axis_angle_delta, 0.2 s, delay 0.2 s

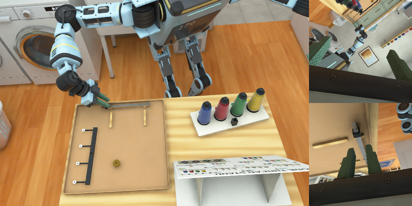R 248 -548 58, 23 53 -82, -92 40 0, 21. L 616 184 317, -27 -89 -38, 50 -46 73, 110. Base. Camera 954 -587 1008, -52 20 -83, 44 89 -6

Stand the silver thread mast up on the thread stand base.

right position: 1.8 3.9 -3.0; rotation: 0.00 0.00 -1.00 1.0
left position: 0.0 0.0 0.0
base: 0.0 0.0 0.0
